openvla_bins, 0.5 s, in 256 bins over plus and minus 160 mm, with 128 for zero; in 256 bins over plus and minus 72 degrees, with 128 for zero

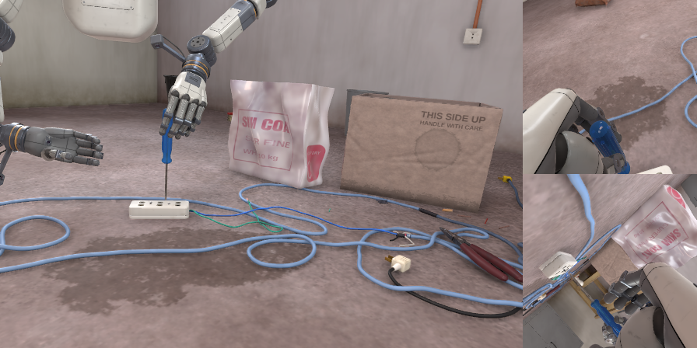R -394 -35 808, 83 17 -53, 52 9 85, 50, tips 15 14 124, 21 79 125, 4 79 125, -12 80 122, -27 82 109. L -204 -96 790, -40 91 9, -27 -21 94, 11, tips 14 -34 123, 21 -59 126, 3 -61 124, -13 -52 122, -28 -55 109. Camera 329, 7 -96 -26

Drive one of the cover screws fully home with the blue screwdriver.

128 128 128 128 128 128 132 128 128 128 128 128 128 128 128 128 128 128 128 128 128 128 131 129 127 135 33 102 1 128 128 128 128 128 128 128 128 128 128 128 128 128 128 128
